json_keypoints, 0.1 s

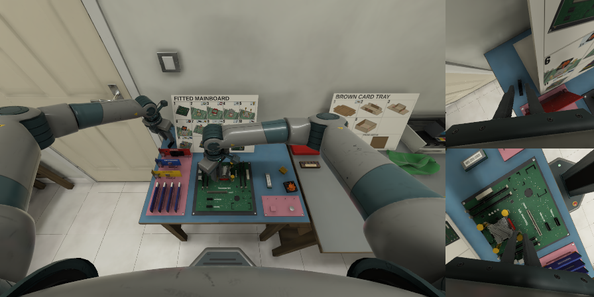R 479 31 72, 0 0 -100, -79 61 0, 17. L 717 295 56, 20 -7 -98, -35 -94 0, 29. Base. Head 0 52. Camera 132 2 722, 61 0 -79, 0 -100 0
{"right": {"points": [479.6, 31.1, 191.9, 493.9, 19.9, 71.9, 464.7, 42.4, 72.0]}, "left": {"points": [693.3, 303.0, 173.6, 708.6, 271.3, 56.3, 725.8, 317.7, 56.4]}, "base": [0.0, 0.0, 0.000], "head": [-0.001, 0.906]}

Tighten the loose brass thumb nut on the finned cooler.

{"right": {"points": [479.7, 31.1, 192.1, 483.2, 16.2, 72.1, 475.5, 46.2, 72.2]}, "left": {"points": [693.3, 302.9, 173.6, 708.6, 271.3, 56.2, 725.7, 317.8, 56.4]}}
